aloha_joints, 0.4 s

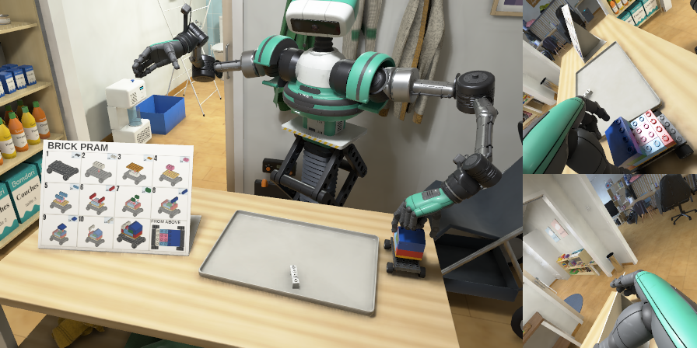R joints 65 62 -33 121 -134 66 -60, 569 -209 436, 65 68 -34, 71 -70 -3, 96, tips 15 -12 123, 21 106 124, 4 106 125, -13 107 122, -28 104 102. L joints 37 101 -51 81 142 -70 -90, 362 542 126, 1 -1 -100, -51 86 -1, 54, tips 16 1 124, 15 -92 125, 6 -43 74, -10 -40 66, -21 -39 60. Torso joints 294. Camera 1230 801 732, -65 -58 -48, -67 74 2
[0.643, 1.768, -0.894, 1.412, 2.478, -1.216, -1.578, 0.56, 0.016, 0.001, 0.124, 0.015, -0.092, 0.125, 0.006, -0.043, 0.074, -0.010, -0.040, 0.066, -0.021, -0.039, 0.060, 1.129, 1.085, -0.571, 2.107, -2.346, 1.157, -1.046, 1.00, 0.015, -0.012, 0.123, 0.021, 0.106, 0.124, 0.004, 0.106, 0.125, -0.013, 0.107, 0.122, -0.028, 0.104, 0.102, 0.294]

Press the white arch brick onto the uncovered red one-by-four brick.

[0.674, 1.825, -0.796, 1.479, 2.447, -1.224, -1.378, 0.53, 0.015, -0.002, 0.124, 0.014, -0.092, 0.125, 0.006, -0.043, 0.074, -0.010, -0.040, 0.066, -0.021, -0.039, 0.060, 1.130, 1.084, -0.572, 2.106, -2.347, 1.157, -1.047, 1.00, 0.015, -0.012, 0.123, 0.021, 0.106, 0.124, 0.004, 0.106, 0.125, -0.013, 0.107, 0.122, -0.028, 0.104, 0.102, 0.294]
